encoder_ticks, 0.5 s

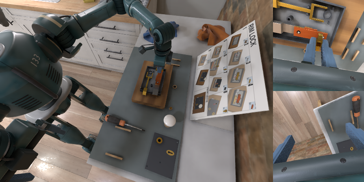R joints 110 41 -70 116 -60 111 -97, 329 -145 295, 0 1 -100, 0 100 1, 110. L joints 99 64 -96 97 -86 92 -137, 466 355 120, 0 1 -100, -18 98 1, 13. Torso joints 379. Base. Camera 577 -42 656, -27 39 -88, 89 44 -7
3296,2515,1253,3366,1361,3311,947,110,3178,2775,957,3151,1066,3095,491,13,379,0,0,2048

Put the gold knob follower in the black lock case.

3299,2514,1254,3365,1363,3313,948,110,3159,2869,952,3282,1051,3080,528,0,378,0,0,2048
